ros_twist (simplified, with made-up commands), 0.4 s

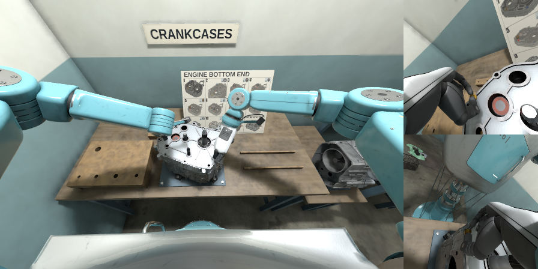R 377 -85 185, 0 0 -100, -82 58 0, 9, tips 18 30 106, 18 64 108, 6 43 74. L 481 164 186, 5 1 -100, -76 -65 -5, 1, tips 18 -34 106, 20 -56 108, 6 -45 62. Base. Camera 124 -1 653, 61 -1 -79, -2 -100 0

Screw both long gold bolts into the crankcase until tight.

right_twist: {linear: {x: 0.000, y: 0.000, z: -0.001}, angular: {x: 0.00, y: 0.00, z: 0.03}}
right_gripper: {position: 0.004}
right_thumb: {thumb_x: 0.000, thumb_y: 0.013, thumb_z: 0.000}
right_index: {index_x: 0.000, index_y: -0.013, index_z: 0.001}
right_middle: {middle_x: 0.000, middle_y: 0.000, middle_z: 0.000}
left_twist: {linear: {x: 0.000, y: 0.000, z: 0.000}, angular: {x: 0.00, y: 0.00, z: 0.00}}
left_gripper: {position: 0.000}
left_thumb: {thumb_x: 0.002, thumb_y: -0.007, thumb_z: -0.002}
left_index: {index_x: 0.001, index_y: 0.005, index_z: -0.004}
left_middle: {middle_x: 0.000, middle_y: 0.000, middle_z: 0.000}
cmd_vel: {linear: {x: 0.000, y: 0.000}, angular: {z: 0.000}}
